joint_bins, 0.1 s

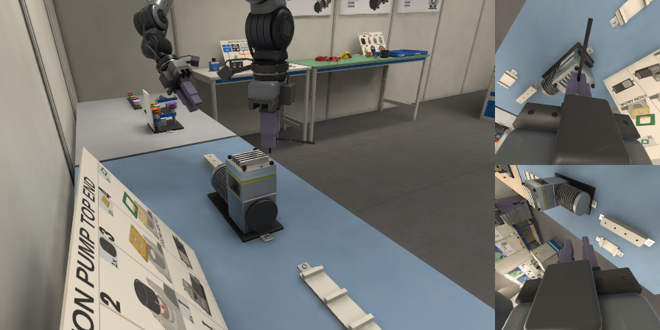R joints 53 86 -92 115 -36 24 115, 299 -292 227, 0 71 -70, 0 -70 -71, 20. L joints 91 12 -119 105 -62 -7 -72, 378 40 214, 0 0 -100, 96 29 0, 4. Torso joints 655. Base. Camera 854 408 434, -67 -61 -42, -66 75 -3

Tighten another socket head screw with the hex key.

128 128 128 128 128 128 128 53 123 128 135 123 122 127 167 0 128 128 128 128
